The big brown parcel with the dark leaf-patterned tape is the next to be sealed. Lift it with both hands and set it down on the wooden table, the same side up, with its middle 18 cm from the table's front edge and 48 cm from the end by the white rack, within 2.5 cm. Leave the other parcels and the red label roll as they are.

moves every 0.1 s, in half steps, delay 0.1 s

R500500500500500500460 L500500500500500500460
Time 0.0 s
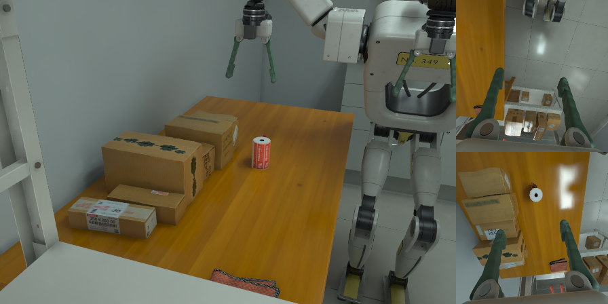C525 R522584551500600500594500467124e536496623 L634584511500600500595500467124e705502497

R488504498502494502460 L480508503505500505460e498502498
R465510496505486503460 L453522508512498512460e495508495
R446516493509480503461 L427534512519496517460e490518489
R436520490511476504500 L411540515524494520460e483542472
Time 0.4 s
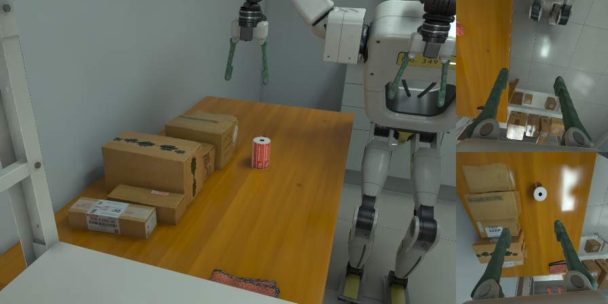C525 R515586550499600504597502476087e536495617 L625589513493599508595509469092e703504496

R431522489511474506500 L405538515526492524460
R429522489511472506500 L403536514526490524460
R429520489511472506500 L405534514526488524460
R428520492510472509500 L407530513526486524460
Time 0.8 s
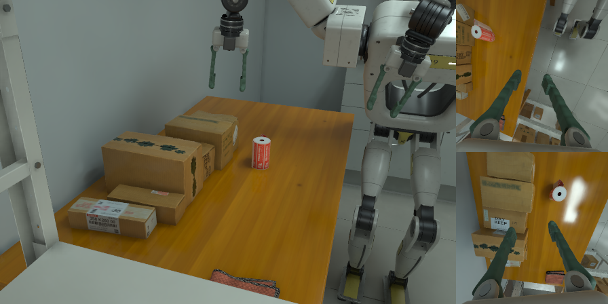C525 R502590548494599511600506495075e536494607 L606596516478595524594527478042e699515490

R427522490510472509500e494514448 L409528511524486524465
R429522489511472506500e485522448 L412526506524484524500
R429522489511472506500e487522447 L415524502526482522500
R427520490511472508500e490522451 L417522499526482522500
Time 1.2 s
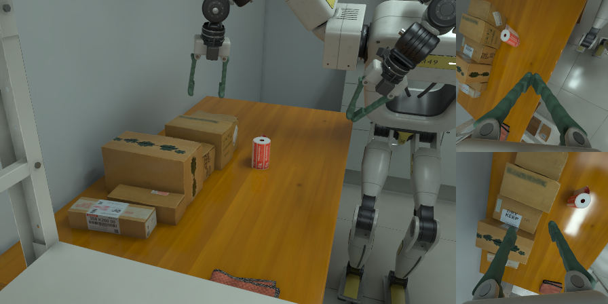C525 R486595546487598517598510517075e535497594 L587602517460584537589545495000e694531483

R427520490511472508500e485532456 L420522497526480520500
R429520489509472507500 L424520492526478520500
R427522490509470507500e487532460 L427520490523478518500
R427520490511470508500e486536462 L431520485523478518500
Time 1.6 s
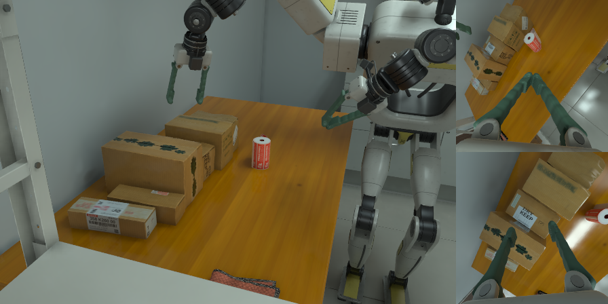C525 R468600543478595521590512541075e531505581 L568607516442568545580556520000e690552480

R429520489511472508500e486538462 L434522482525476516500
R429520487511472506500e486540466 L440524477525476516500
R427520488511472506500e486544466 L443526473523476517500
R427522490510472509500e481546469 L447526470523474515500
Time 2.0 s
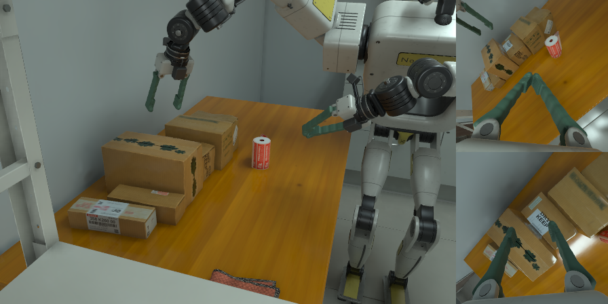C525 R452605541469592524579511561075e528515572 L554612511427552544568559543000e688569480

R427522490510472509500e483546472 L450528470524474512500
R427520490511472506500 L454532467522474513500
R429520487511472506500 L460536464522472511500
R429520487510470509500 L465536461522472511500
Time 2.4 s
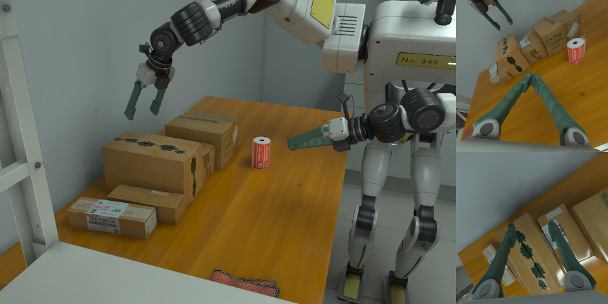C525 R438609539461589524566508575075e526523566 L545618505416539538555556563000e687580482

R427520488510470509500 L471540458522472511500
R427520490511472506500 L473544460522472511500
R431520487509474507500 L477546459522474509500
R437520488509476507500 L483546460519474507500
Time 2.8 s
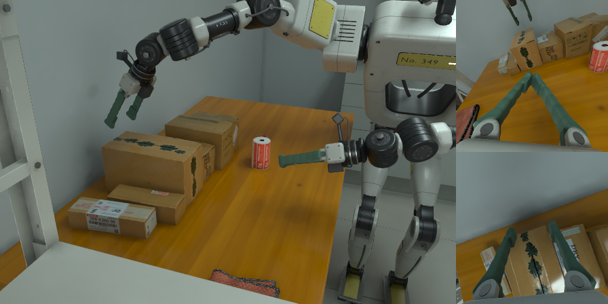C525 R422613536453585522548504588075e525535559 L539627496407528526536546581000e686595486

R446516493507478505500 L491540467517478505500
R457512495505482505500 L494534475513482506500
R473506496503490504500 L497522482509486505500
R489502498500496502500 L499510492
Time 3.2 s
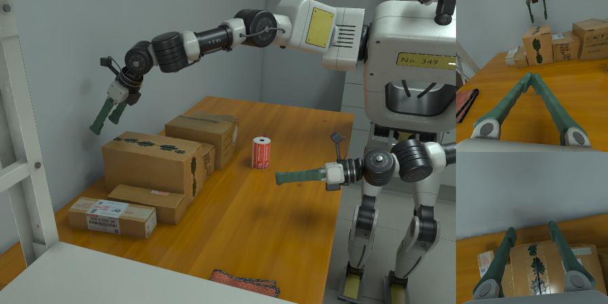C525 R412617534447582520534500594075e523548557 L537635490403521514522537590000e686606492

R497500496
hold
R500502500
R496518499 L498500500
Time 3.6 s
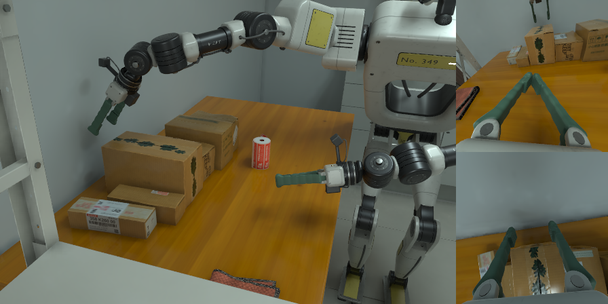C525 R411617534446582519533500594075e522549557 L537636489403521513520536591000e687607492

R493542497 L494502501
R491554497 L490502502
R491552495 L488500504
R501540494500498498500 L488500504
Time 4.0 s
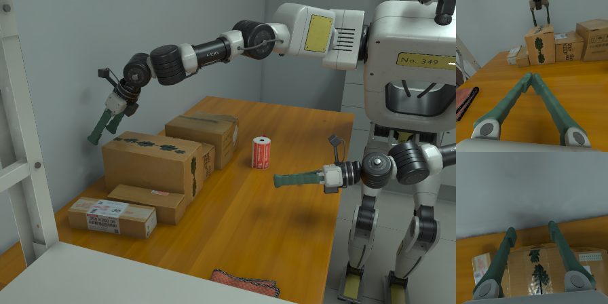C525 R410626533446582519534500594075e522556556 L535636489403521513520536591000e685607493

R515528492497498494500 L490500502
R528518487497500492500 L490500502
R540512485496500488500 L490502502
R554510481493500483500 L490502502
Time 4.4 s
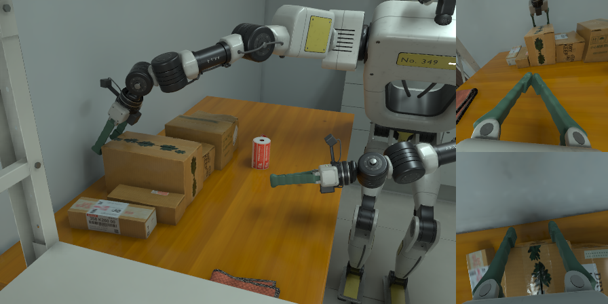C525 R415631531451585517533500594075e522556556 L533636490403521513520536591000e682606496

R569514475492500477500 L494502499498500498500
R582518470492500473500 L494500501
R592522467491500469500 L494500501500500500500
R598524466488500465500 L492502501
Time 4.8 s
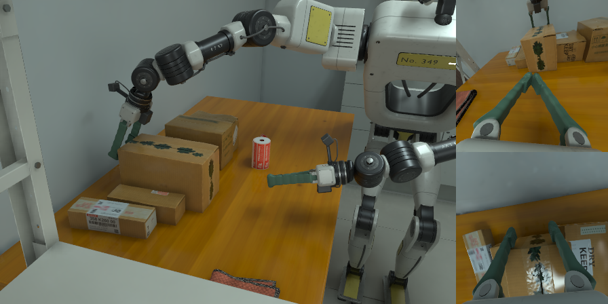C525 R431635525468594511533500594075e522546558 L531637490403521513521537591000e680605497

R598520466488500465500 L494502501
R596518468489500467500 L496500501
R592514469491500469500 L496500499
R582512470491500471500 L496500501
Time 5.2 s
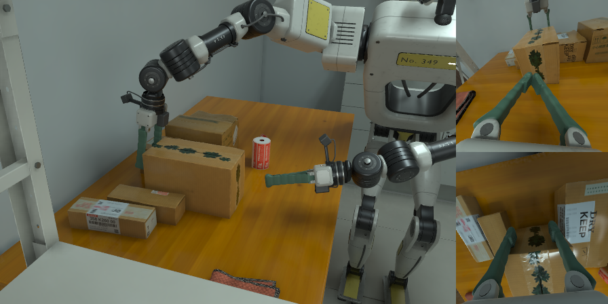C525 R452639518492600502533500594075e521541561 L530637490403521513520537591000e678605498

R569510475492500477500
R554506483495500483500 L498502500
R539504488496500487500 L498500500
R525502492
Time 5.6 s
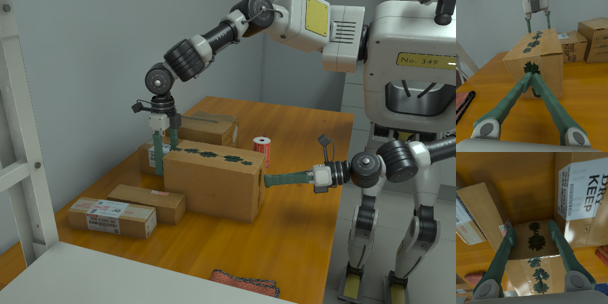C525 R464640514506600498533500594075e521540563 L529637490403521513520537591000e678604498

R510500496499500496500
hold
R504500497
hold
R505500495 L493500505
R507500495 L489498506
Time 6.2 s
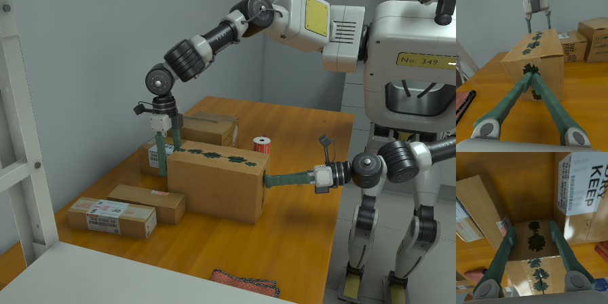C525 R465640514507600497534500594075e521540563 L530637490403521513520537591000e678605498

R511490494 L489490506
R515476493 L491474506e496494501
R519454491 L497452507e505490491
R525438490 L503436508e509482482
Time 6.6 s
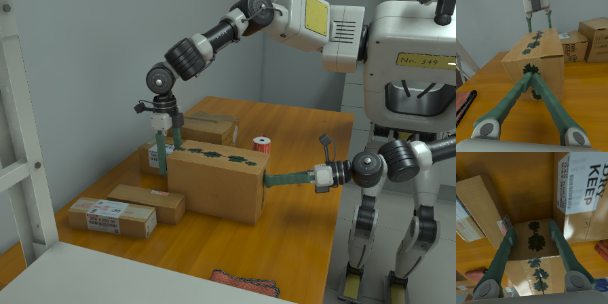C525 R465639514507600498534500594075e521538564 L530635489403522513520537591000e679604497

R532426487 L511424504e518476471
R540422485 L518420501e525476466
R557436478e516452512 L533434493e539484463
R576458471 L554456485e554498461
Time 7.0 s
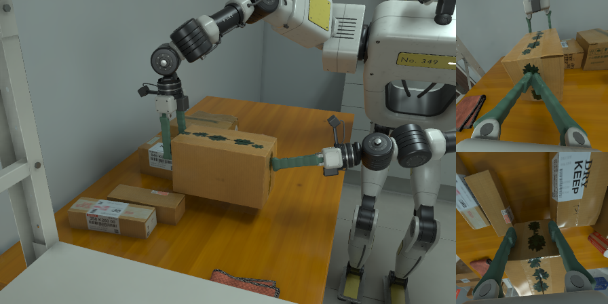C525 R469625512506600498534500594075e524528565 L534621488403522513520537591000e685601490

R593480473 L569478487
R597488476 L573490490
R593492485 L571494499
R586494490 L561494504
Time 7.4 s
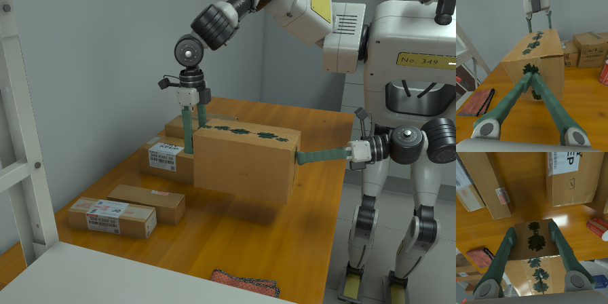C525 R486620508506600498534500594075e526520570 L551616483403522513520537591000e702602481

R572496494 L550496508
R560496494 L538496508
R542494495 L520496509
R524494496 L502496510
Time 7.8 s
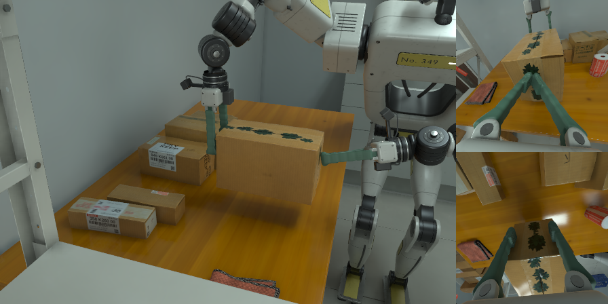C525 R499620507506600498534500594075e526517574 L565616482403522513520537591000e716605477

hold
hold
hold
R511498494 L489498508
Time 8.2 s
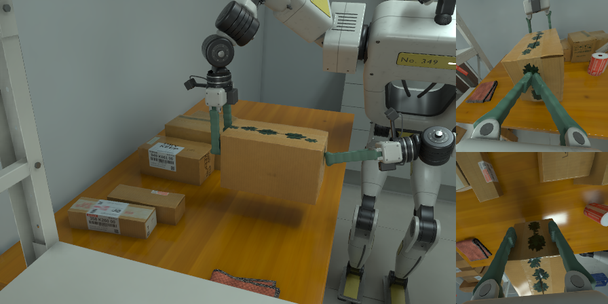C525 R501620507506600498534500594075e526516575 L566616483403522513520537591000e717605477

R511512494 L489512508
R511530494 L487532508
R511544494 L487546508
R511550494 L487550510
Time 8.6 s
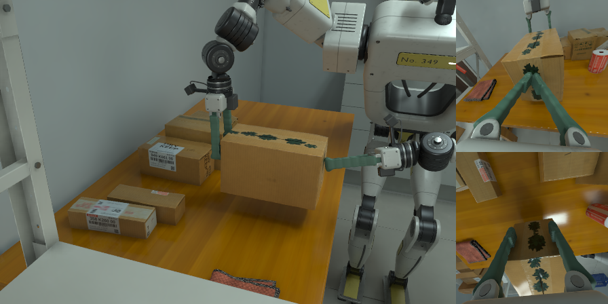C525 R501625507506600498534500594075e525518574 L566621482403522513521537591000e717607477

R511548494 L487548510
R512544496 L487544510
R511538494 L487536510
R511530494 L487530510
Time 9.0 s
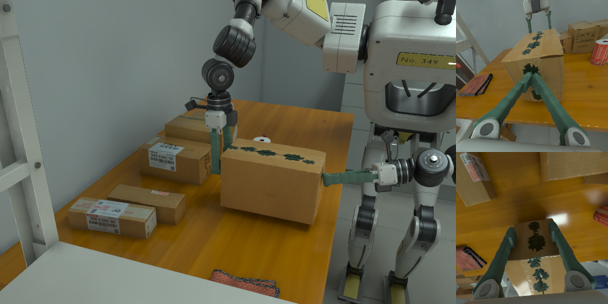C525 R501637507506600498534499594075e522525572 L566633482403522513521537591000e718613481

R511522494 L487520510
R511512494 L487514510
R511504494 L487506510
hold
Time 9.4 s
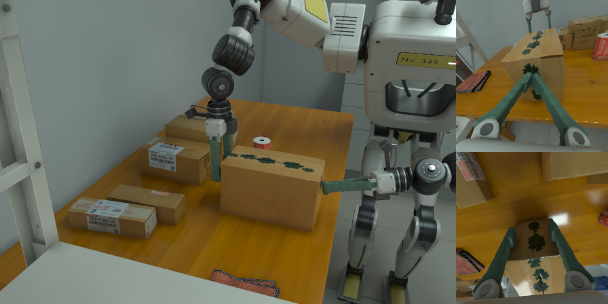C525 R501640507506600498534500594075e521527572 L566637482403521513520537591000e717615482

hold
R500500498 L501498504
R488498502498498498540 L516498499500500500540
R473482508498498500540 L533494489500500500540
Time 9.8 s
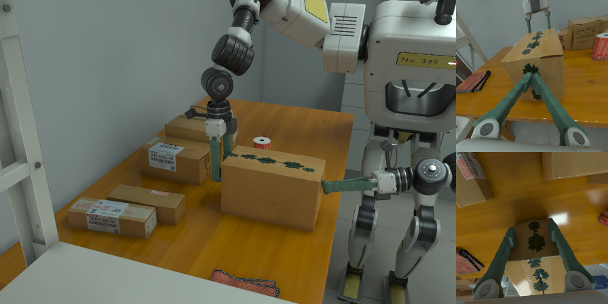C525 R501640507508600497533500594075e521527572 L567637483403521513521537591000e718615482

R466460514500500500540 L549490480500500500540
R469438511500500500540 L561480478500500500540
R477420508500500500540 L567474477500500500540
R483410507 L563468478500500500540
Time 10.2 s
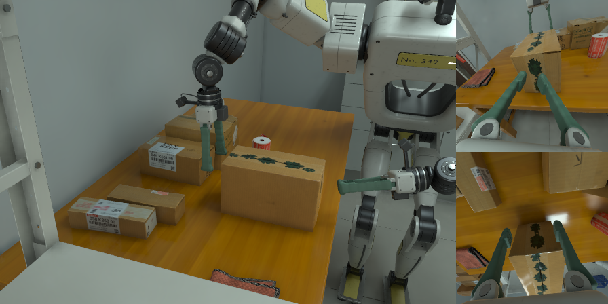C525 R495630509508600496533501594104e522524575 L579634479403521513520537591034e728614479

R487410504 L555466479500502500540
R490424504 L542472485500502500540
R494442503 L529480489500500500540
R496470501 L513488494500500500540
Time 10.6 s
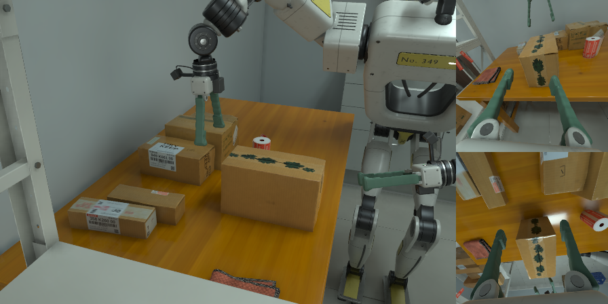C525 R492612510508600496533501594124e526515576 L590627475403521513520537591091e740610476

hold
R500502500
hold
hold
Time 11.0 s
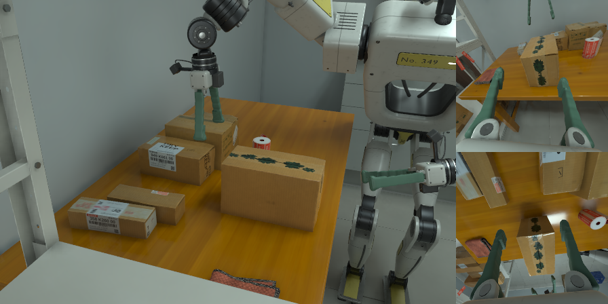C525 R492609510508600497533500594124e528513575 L590626474403521513521537591124e741609476

hold
hold
hold
hold
